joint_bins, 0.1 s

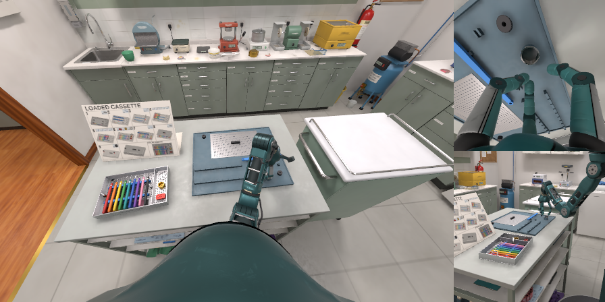R joints 16 26 107 -19 -99 -158, 504 -162 70, -2 1 -100, -67 74 2, 24, tips 0 -9 153, 38 22 153, -8 4 153. Torso joints 664. Base. Camera 106 2 693, 63 2 -78, 3 -100 0

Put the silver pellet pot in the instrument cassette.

132 130 125 129 131 129 47 128 128 128 129 129 128 128 128 128 128 128 128 128
